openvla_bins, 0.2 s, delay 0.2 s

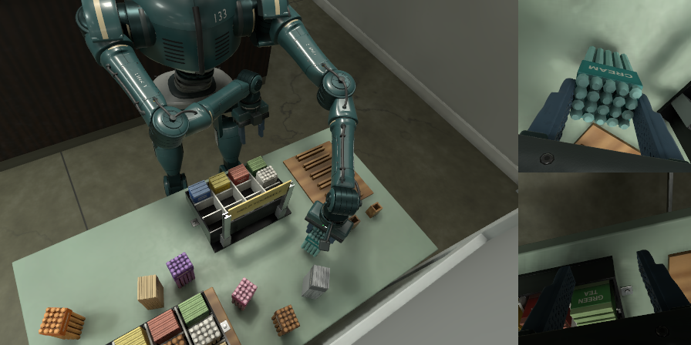R -25 -124 1099, 2 70 71, 85 -38 35, 60. L 171 178 906, -10 54 84, -82 -52 24, 53. Base. Camera 957, 10 -54 -83

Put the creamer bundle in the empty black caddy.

128 128 128 128 128 128 140 132 110 100 128 128 128 110 128 128 128
